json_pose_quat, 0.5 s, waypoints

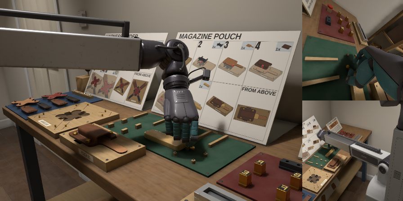R 768 -277 14, 0 1 -100, -51 -86 0, 9, tips 17 28 104, 18 67 105, 7 36 87, -9 32 78, -18 32 70. Base. Camera 355 -740 306, 54 80 -28, 82 -57 -6
{"arm": {"position": [0.768, -0.277, 0.014], "rotation": [0.003, -0.964, 0.265, 0.002], "gripper": 0.009, "thumb": [0.017, 0.028, 0.104], "index": [0.018, 0.067, 0.105], "middle": [0.007, 0.036, 0.087], "ring": [-0.009, 0.032, 0.078], "little": [-0.018, 0.032, 0.070]}, "base": [0.000, 0.000, 0.000]}

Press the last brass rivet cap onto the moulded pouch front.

{"arm": {"position": [0.776, -0.280, -0.003], "rotation": [0.003, -0.966, 0.260, 0.004], "gripper": 0.000, "thumb": [0.017, 0.034, 0.104], "index": [0.019, 0.059, 0.104], "middle": [0.006, 0.036, 0.086], "ring": [-0.009, 0.031, 0.077]}}
